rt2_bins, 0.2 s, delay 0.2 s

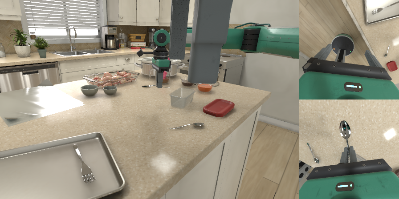R 469 -704 109, 0 0 -100, 23 -97 0, 6. L 496 -71 325, 0 0 -100, 0 -100 0, 110. Camera 540 127 351, -3 -93 -35, -100 2 3

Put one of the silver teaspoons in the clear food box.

0 110 120 128 127 126 158 254 128 128 128 128 128 128 0
